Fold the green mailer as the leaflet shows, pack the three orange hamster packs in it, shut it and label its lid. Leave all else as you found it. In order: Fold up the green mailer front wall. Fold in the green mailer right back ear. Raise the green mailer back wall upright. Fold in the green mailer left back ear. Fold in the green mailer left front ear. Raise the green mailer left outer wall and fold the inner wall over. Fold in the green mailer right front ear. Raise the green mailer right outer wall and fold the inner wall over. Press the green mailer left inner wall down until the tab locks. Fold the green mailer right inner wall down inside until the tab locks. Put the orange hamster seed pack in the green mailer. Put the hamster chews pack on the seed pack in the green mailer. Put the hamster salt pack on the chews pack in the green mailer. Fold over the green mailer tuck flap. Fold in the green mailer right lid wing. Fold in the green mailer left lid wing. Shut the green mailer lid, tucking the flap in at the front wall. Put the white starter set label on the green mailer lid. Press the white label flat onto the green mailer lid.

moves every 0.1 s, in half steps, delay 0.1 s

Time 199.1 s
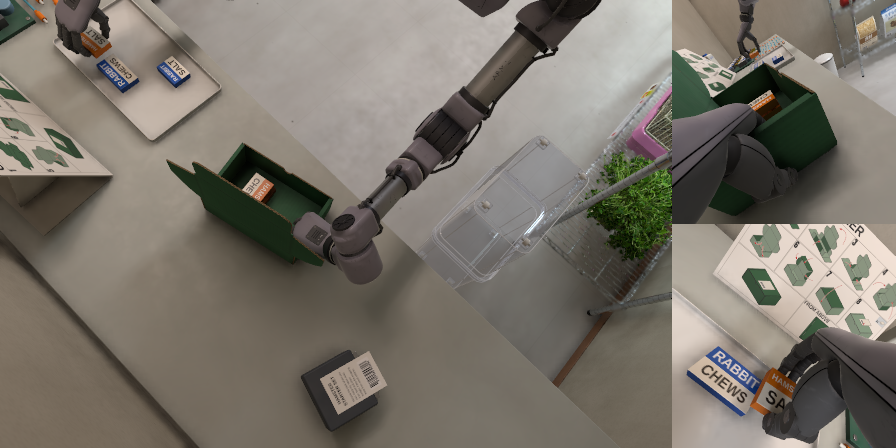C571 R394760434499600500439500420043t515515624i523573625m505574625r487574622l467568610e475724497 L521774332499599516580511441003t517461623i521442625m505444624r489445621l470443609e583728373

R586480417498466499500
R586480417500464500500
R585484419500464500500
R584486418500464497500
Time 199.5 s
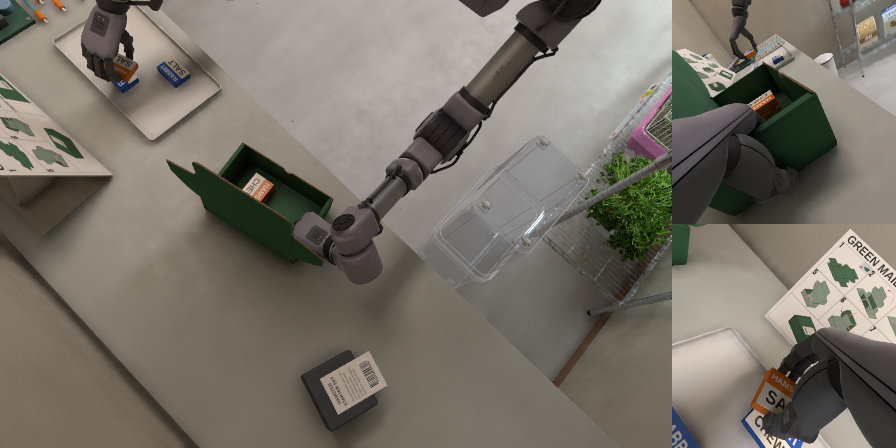C571 R413755416499600500462500408043t515515624i523573625m505574625r487574622l467568610e480730488 L521774332499599516580511441003t517461623i521442625m505444624r489445621l470443609e583728373

R588486416500462497500
R588486416500460500500
R585488419500460500500
R585488419501458498500
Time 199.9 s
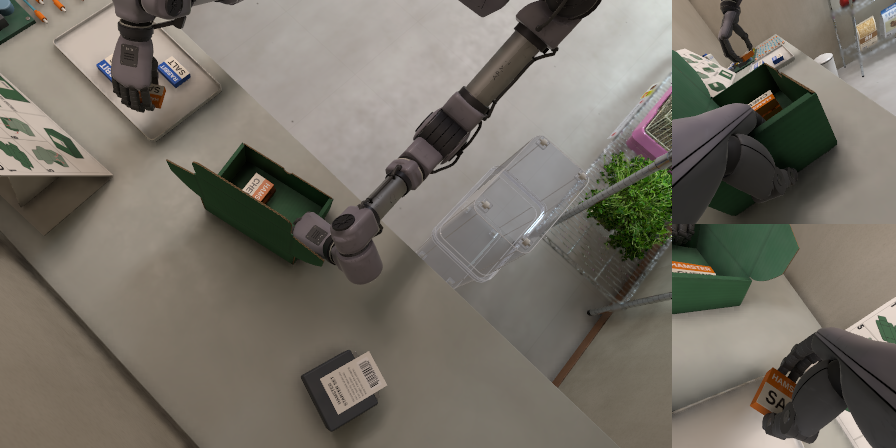C571 R431752398499600500489500401043t515515624i523573625m505574625r487574622l467568610e487734472 L521774332499599516580511441003t517461623i521442625m505444624r489445621l470443609e583728373

R586486417501454498500
R587486420498450499500
R584486433498446499500
R582488446501444498500
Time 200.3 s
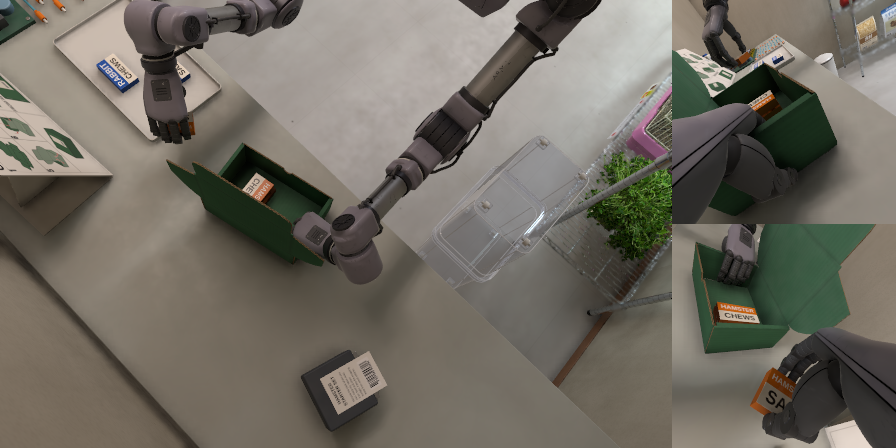C571 R450749380500600500524500403043t515515624i523573625m505574625r487574622l467568610e496733452 L521774332499599516580511440003t517461623i521442625m505444624r489445621l470443609e583728373

R579490454500442500500
R579494457500442500500
R583498445500444500500
R586504432501452498500 Lt503477489m500510494r501504498
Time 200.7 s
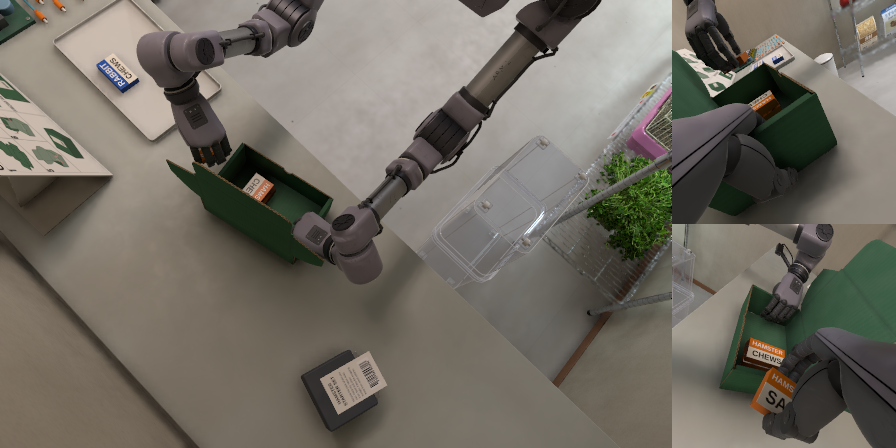C571 R468747369499600500563500422043t515515624i523573625m505574625r487574622l467568610e504728437 L521774332499599516580511441003t517461623i521442625m505444624r489445621l470443609e583728373

R582518429501460498500
R571536438500470500500
R547562460500484500500
R521580485
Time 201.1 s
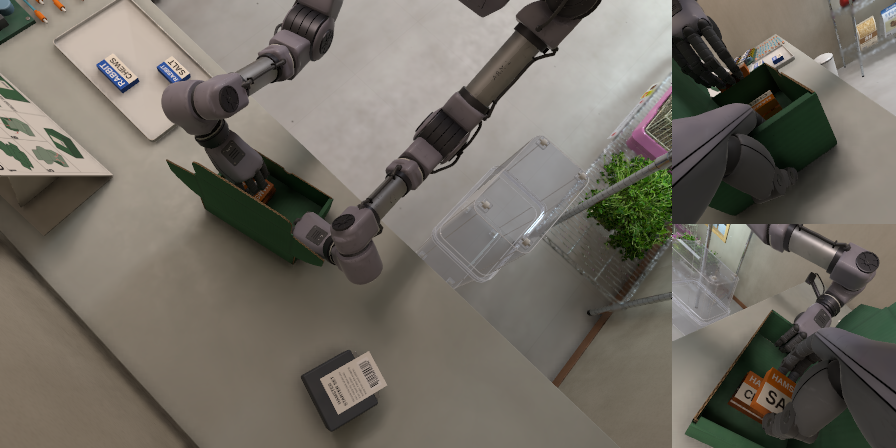C571 R485751354500600500584500446043t515515624i523573625m505574625r487574622l467568610e513720423 L521774332499599516580511441003t517461623i521442625m505444624r488445621l470443609e583728373

R504566501
R500534503
R499510502
hold
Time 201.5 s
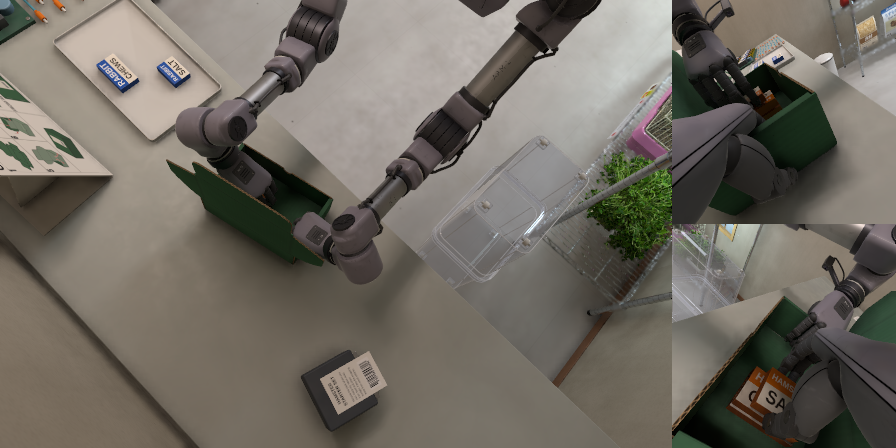C571 R488764352500600501585500447043t515515624i523573625m505574625r487574622l467568610e515721423 L521774332499599516580511441003t517461623i521442625m505444624r488445621l470443609e583728373

R499502502
hold
Rt501511498i500495499m500497499r500498499
Rt500504500i500498500m500499500r500499500
Rt500499500i500501500m500501500r500501500
R500498503l500501500
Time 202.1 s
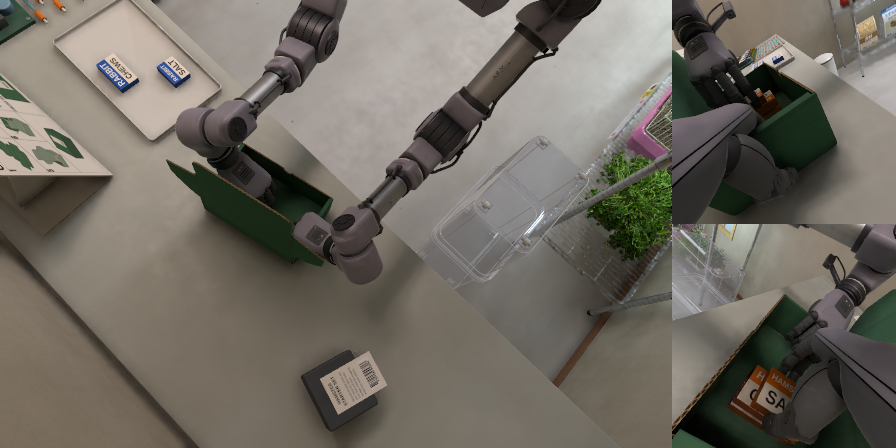C571 R488764352500600500585500447044t515515624i523574625m505574625r487574622l467568610e515721424 L521774332499599516580511441003t517461623i521442625m505444624r488445621l470443609e584728373

Ri500501500m500501500r500501500l500502500
Rt500499500i500501500m500501500r500501500
R500502500t500497500i500503500m500503500r500503500l499504500
Rt500494500i501508500m500508500r499508500l498508500
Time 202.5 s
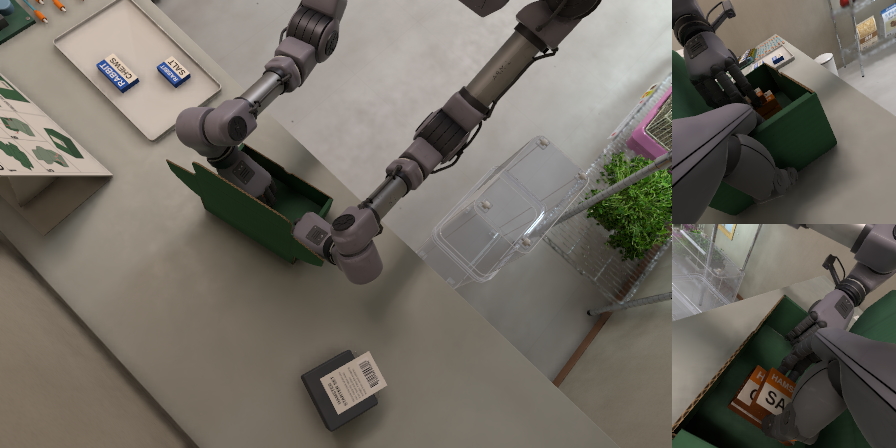C571 R488764352500600500585500447047t515513624i523575626m505576625r487575622l467570610e515721424 L521774332499599516580511441003t517461623i521442625m505444624r488445621l470443609e584728373

Rt500496500m500507500l498510500
Rt500499500l498508500
Rt500502500i500501500l499506500
R502500501
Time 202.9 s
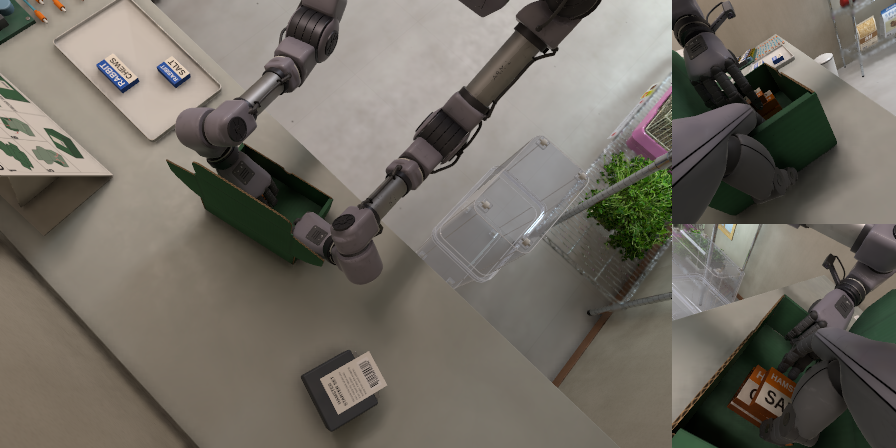C571 R487764352500600500585500447059t515509624i524583626m505583625r486583622l465580610e515721424 L521774332499599516580511441003t517461623i521442625m505444624r488445621l470443609e584728373

hold
R502498501
hold
R500494503
R500484503500500497500
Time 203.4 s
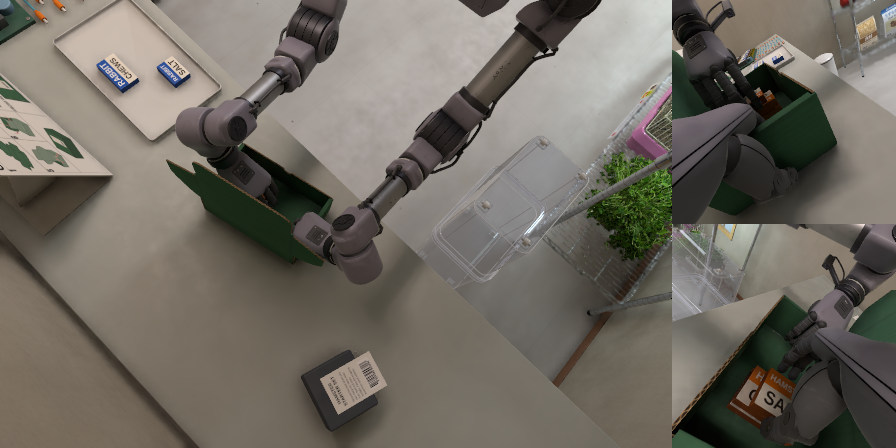C571 R488764352500600500585500447057t515511624i524583626m505583625r486583622l464584610e515721424 L521774332499599516580511441003t517461623i521442625m505444624r488445621l470443609e584728373

R494454505498504489500
R484426511499512477500
R470424520504524471500
R459434532509536467500
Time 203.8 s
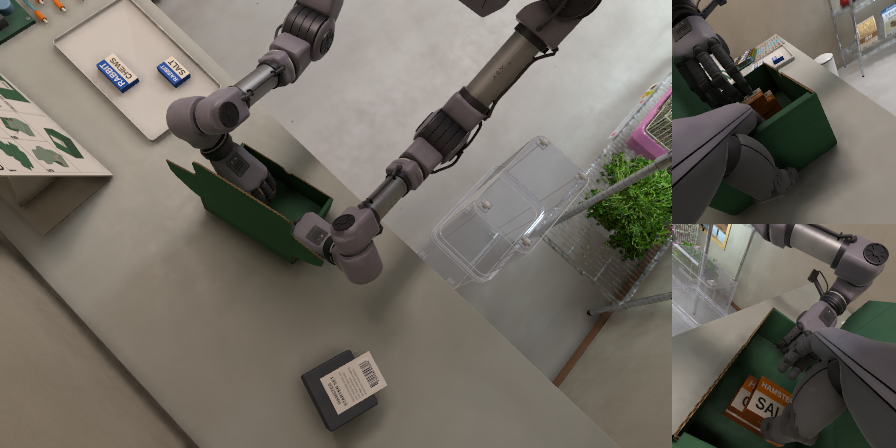C571 R486754353508600500582493444057t515511624i524583626m505583625r486583622l464584610e511720424 L521774332499599516580511441003t517461622i521442625m505443624r488445621l470443609e583728373

R451452539511542468500
R446462542513548470500
R449468539513550472500
R453468533513548472500
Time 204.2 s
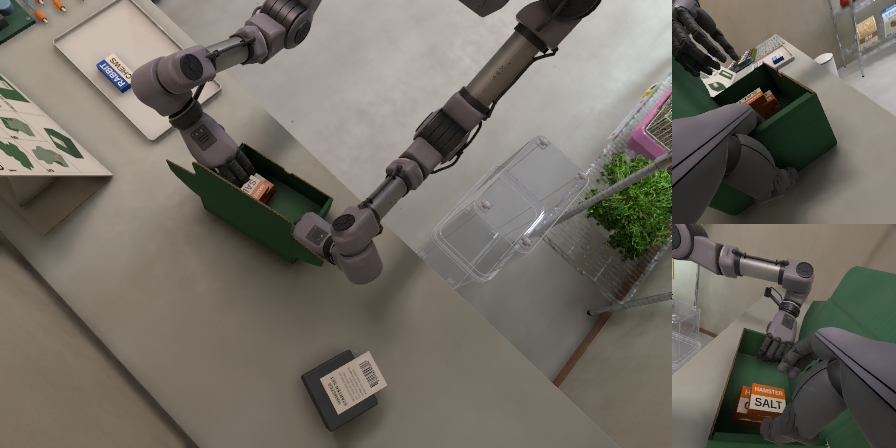C571 R477742360531595501558482421057t515511624i524583626m505583625r486583622l464584610e499722434 L521774332499599516580511441003t517461622i521442625m505444624r488445621l470443609e584728373

R461460523513546472500
R465450517511546471500
R467440511511548468500
R468434506511548468500
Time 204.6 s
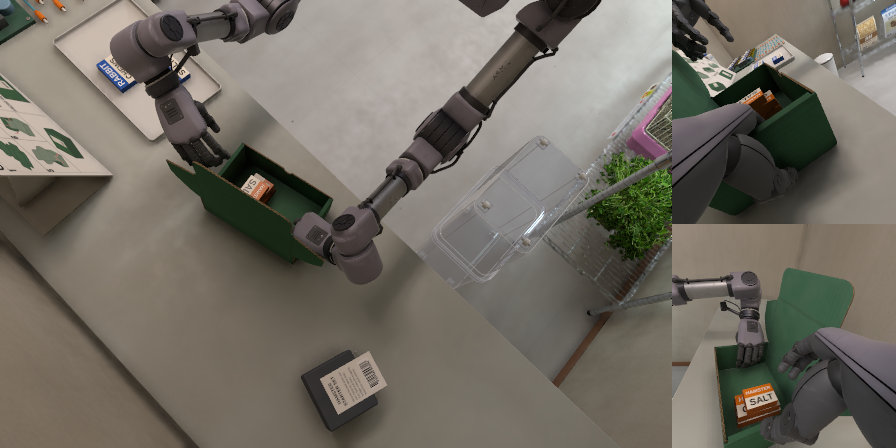C571 R468733365549587495523482404057t515511624i524583626m505583625r486583622l464584610e491724443 L521774332499599516580511441003t517461622i521442625m505443624r488445621l470443609e584728373

R470430500511546468500
R468428496509546467500
R465422487507546468500
R469422475505544469500
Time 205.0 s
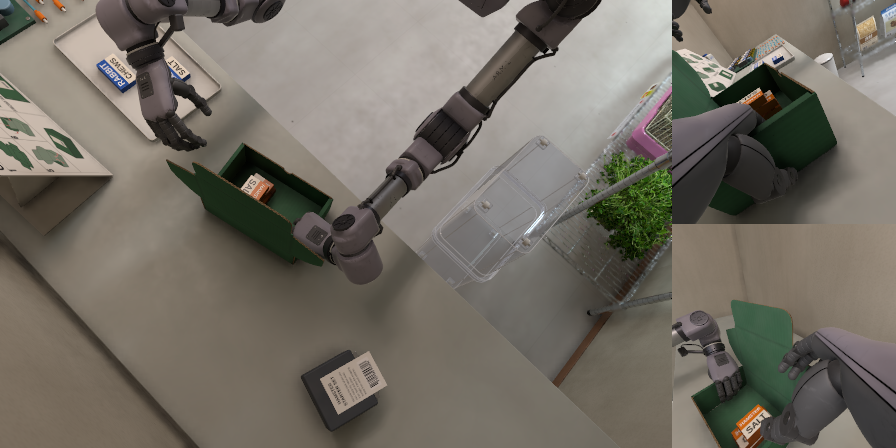C571 R462717365565574481484489402057t515511624i524583626m505583625r486583622l464584610e485723449 L521774332499599516580511441003t517461622i521442625m505444624r488445621l470443609e584728373

R479428447505540474500
R489438424501532478500
R497452420500524483500
R501470438500516490500
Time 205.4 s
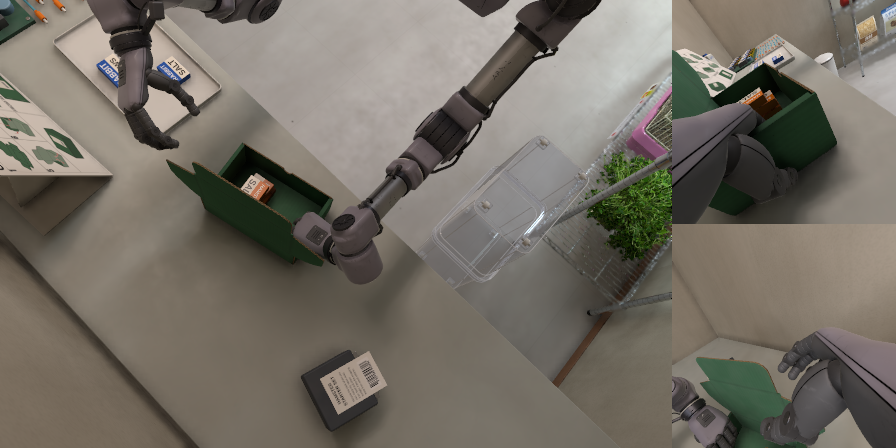C571 R457700353570561463455498411057t515511624i524583626m505583625r486583622l464584610e484716441 L521774332499599516580511441003t517461622i521442625m505444624r488445621l470443609e583728373

R502484464
R503498490
hold
R502502501
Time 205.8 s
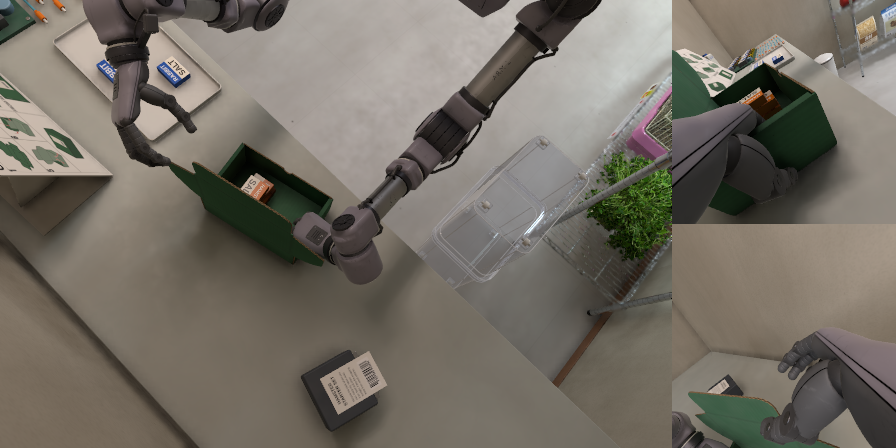C571 R457696345570558458448500414057t515511624i524583626m505583625r486583622l464584610e486712434 L521774332499599516580511441003t517461622i521442625m505444624r488445621l470443609e583728373

R504504498t500502500i500498500m500498500r500498500
R518516489t500505500i500495500m500495500r500495500l501496500
R535530479t500505500m500495500
R546536475t500505500i500495500m500495500r500495500
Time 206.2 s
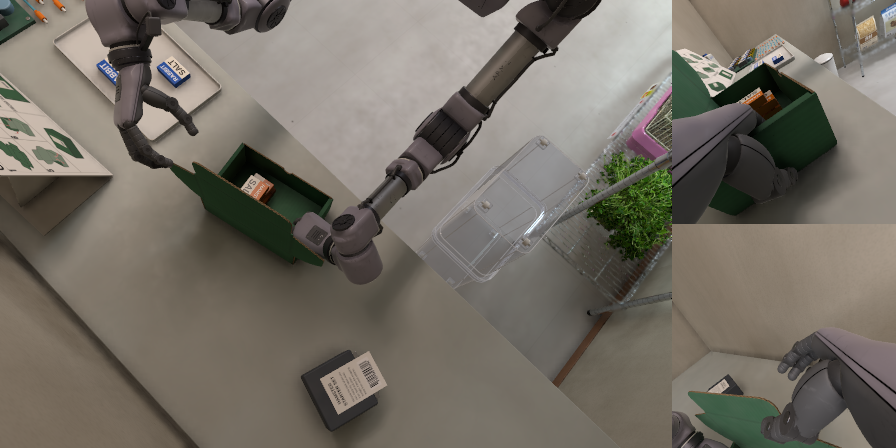C571 R458697344570558458448500414053t515513624i524581626m505581626r486581622l465582610e488713434 L521774332499599516580511441003t517461622i521442625m505444624r488445621l470443609e584728373

R547536473t500504500i500495500m500495500r500495500l501497500
R539532477t500504500i500495500m500495500r500495500l501497500
R529524484t500504500i499495500m500495500r501494500l501497500
R515514494t500504500i499494500m500495500r501494500l501497500
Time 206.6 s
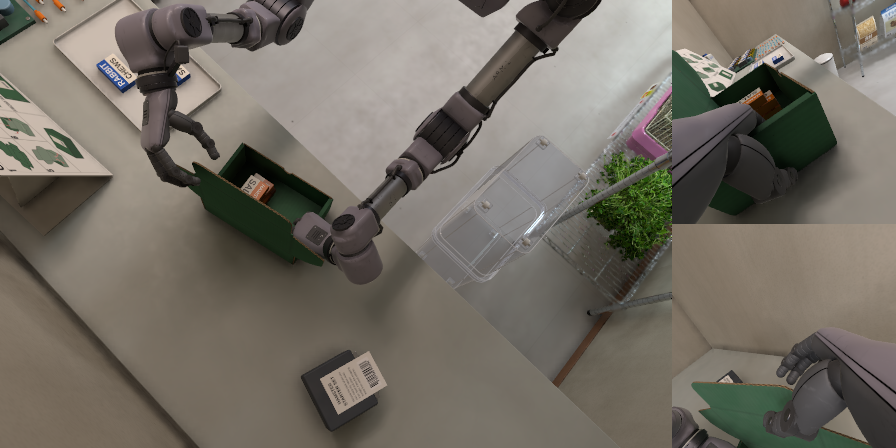C571 R468705338570558458448500414041t515518625i523574626m505574626r487575622l466578610e497718430 L521774332499599516580511441003t517461622i521442625m505444624r488445621l470443609e583728373

Rt500504500i499494500m500495500r501494500l501497500
Rt500504500i499494500m500495500r501494500l501497500
Rt500505500i499494500m500494500r501494500l501497500
Rt500505500i499494500m500494500r501494500l501496500
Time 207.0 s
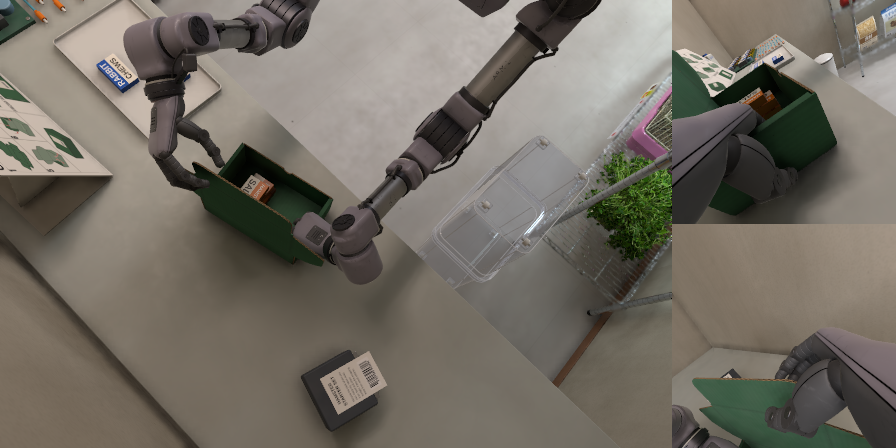C571 R470706337570558458448500414030t515523625i522567626m505568626r487567622l466574610e499719430 L521774332499599516580511441003t517461622i521442625m505444624r488445621l470443609e583728373

Rt500505500i499494500m500494500r501494500l501496500
Rt500505500i499494500m500494500r501494499l501496500
Rt500505500i499494500m500494500r501494499l501495500
Rt500505500i499493500m500494500r501494500l501494500
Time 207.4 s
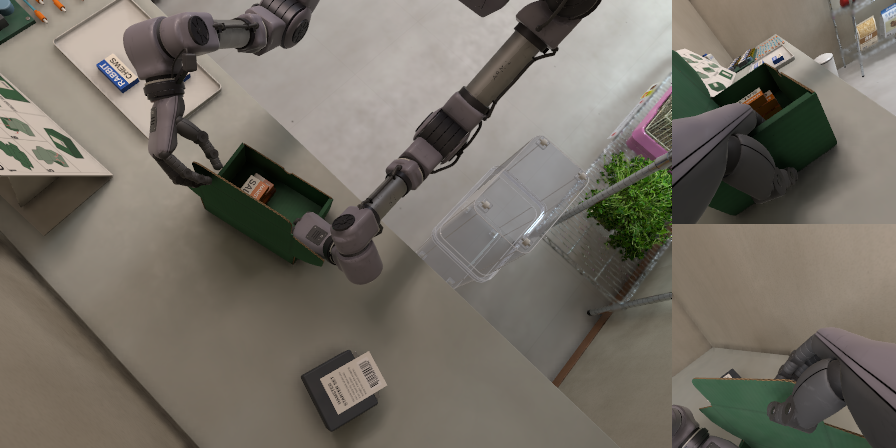C571 R470706337570558458448500414016t515529625i522559626m505560626r488559622l467569610e499719430 L521774332499599516580511441003t517461622i521442625m505444624r488445621l470443609e583728373

Rt500505500i499493500m500494500l501494500
Rt500505499m500494499r500495500l501494500
Rt500505500l501493500
Rt500505500m500498500l501493500 Li499513495m500510496r501503499
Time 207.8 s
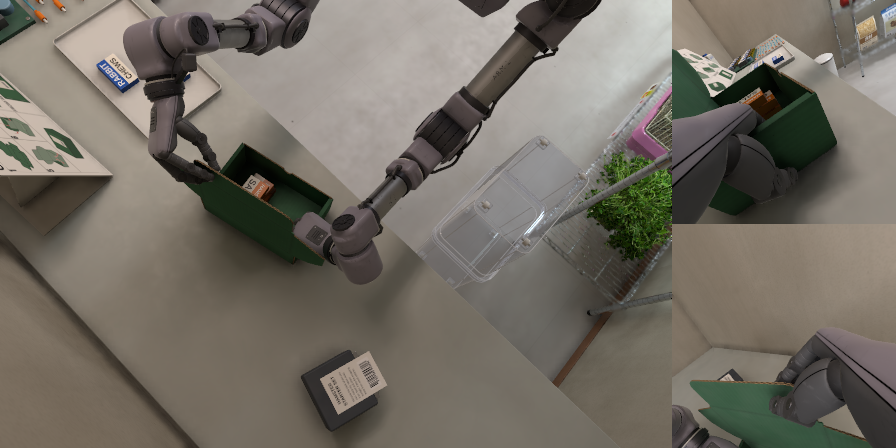C571 R470706337570558458448500414002t515535624i521552626m505553626r489553622l469562610e499719430 L521774332499599516580511441003t517461622i521442625m505444624r488445621l470443609e583728373

Rt500507497i499493497m500498499r500497500l502492499
Rt502520491i499486494m500495497r500497499l502491499
Rt504531484i498481491m500491495r500494497
Rt504532484i498481491
